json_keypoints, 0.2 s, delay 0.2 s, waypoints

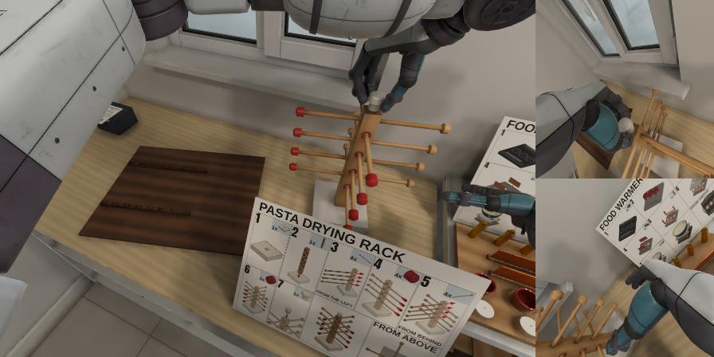R 656 -282 237, 45 81 -38, 67 -58 -46, 119, tips 22 -13 152, 30 130 154, 6 130 155. L 721 -55 397, 2 -1 -100, -59 -81 -1, 27, tips 20 -34 153, 34 -83 155, 9 -80 155. Base. Head 17 48. Camera 191 22 686, 64 19 -74, 29 -96 0
{"right": {"points": [602.3, -379.0, 282.0, 609.3, -241.2, 268.5, 702.5, -322.3, 204.8], "thumb": [21.7, -13.4, 151.6], "index": [29.8, 129.7, 153.5], "middle": [6.0, 130.1, 154.7]}, "left": {"points": [718.8, -54.1, 516.6, 707.5, -74.0, 396.5, 735.1, -35.9, 396.8], "thumb": [20.5, -34.2, 153.3], "index": [34.0, -83.1, 155.0], "middle": [9.0, -80.3, 154.7]}, "base": [0.0, 0.0, 0.000], "head": [0.291, 0.835]}

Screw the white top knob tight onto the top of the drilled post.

{"right": {"points": [601.1, -379.0, 282.2, 608.6, -241.5, 268.2, 701.0, -322.0, 205.2], "thumb": [22.0, -13.5, 151.7], "index": [29.7, 129.9, 153.8], "middle": [6.1, 129.7, 154.5]}, "left": {"points": [718.8, -49.3, 518.7, 705.6, -52.5, 398.6, 735.6, -49.4, 399.0], "thumb": [23.4, -44.9, 150.4], "index": [32.7, -76.6, 153.3], "middle": [9.0, -77.1, 152.9]}, "base": [-0.3, -0.1, 0.000], "head": [0.285, 0.835]}
